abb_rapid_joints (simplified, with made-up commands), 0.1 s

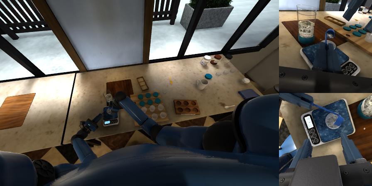R joints -36 15 86 17 -84 -43, 461 139 159, 7 41 -91, 98 -18 0, 66. L joints 42 -6 71 84 -81 66, 448 253 110, 73 -66 -16, -67 -74 0, 6. Torso joints 770. Base. Head -10 57. Camera 98 -13 922, 53 -10 -84, -18 -98 0
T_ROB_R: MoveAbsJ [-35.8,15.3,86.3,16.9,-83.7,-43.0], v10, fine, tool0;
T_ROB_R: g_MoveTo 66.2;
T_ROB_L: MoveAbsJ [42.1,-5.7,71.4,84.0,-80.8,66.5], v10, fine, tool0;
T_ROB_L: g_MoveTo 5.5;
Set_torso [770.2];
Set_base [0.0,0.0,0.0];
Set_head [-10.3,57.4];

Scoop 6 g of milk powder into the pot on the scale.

T_ROB_L: MoveAbsJ [39.8,-9.0,83.6,74.5,-77.3,76.4], v500, fine, tool0;
T_ROB_L: g_MoveTo 0.0;
Set_head [-10.3,57.3];
